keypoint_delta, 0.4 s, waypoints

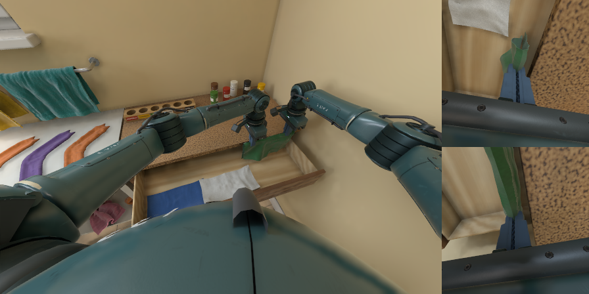R 298 472 480, 7 100 3, -30 -1 95, 2. L 136 473 426, 9 100 3, -30 0 95, 2. Base. Camera 1272, 0 76 65, 100 0 0

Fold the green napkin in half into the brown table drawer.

R500502500500500505502500496 L499502501498501504501501495 B500500500
